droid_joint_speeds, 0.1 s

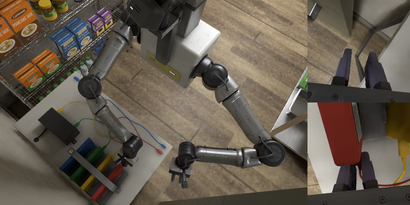R joints 77 -4 -108 77 -122 70 -88, 513 124 88, 35 1 -94, 1 -100 0, 13. L joints 65 75 -86 132 41 -77 90, 424 370 187, 45 21 -87, 43 -91 0, 26. Torso joints 453. Base. Camera 630 298 1267, -37 -21 -91, -63 78 7

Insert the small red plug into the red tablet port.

[0.00, 0.00, 0.01, -0.04, 0.01, -0.02, -0.04, 1.00, 0.00, 0.00, 0.00, -0.01, 0.00, 0.00, -0.01, 0.73, 0.000, 0.000, 0.000, 0.00]
